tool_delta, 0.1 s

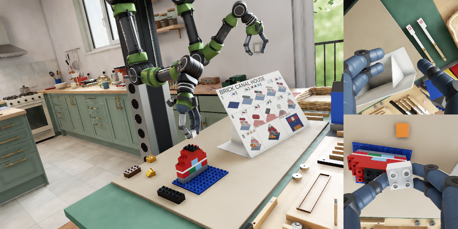R 20 304 862, 3 100 2, 56 -4 83, 25, tips 0 -22 144, 12 20 147, -12 21 146. L 443 90 1368, 0 100 0, 100 0 5, 46, tips 0 32 146, 12 -30 146, -12 -31 147. Base. Camera 467, -4 25 97, 99 17 0

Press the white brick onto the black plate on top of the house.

R487456496500500523485t500524490i500478491m500481493 L500500500t500500500i500500500m500500500 B500500500
